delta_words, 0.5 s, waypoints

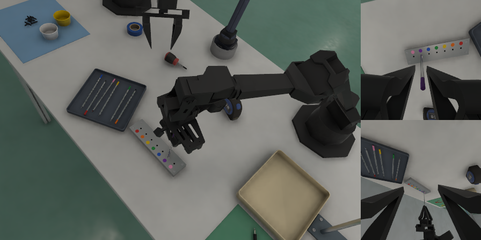R 17 543 603, 5 82 -58, 99 2 12, 57. L 64 589 312, 1 100 1, -50 0 87, 19. Camera 713, 11 84 53, 99 -14 0

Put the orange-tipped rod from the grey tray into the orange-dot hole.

R left 15 down 18 near 26 ccw 20 tipleft 17 close 27 L right 29 up 24 away 26 tipnear 1 ccw 8 tipleft 3 open 46
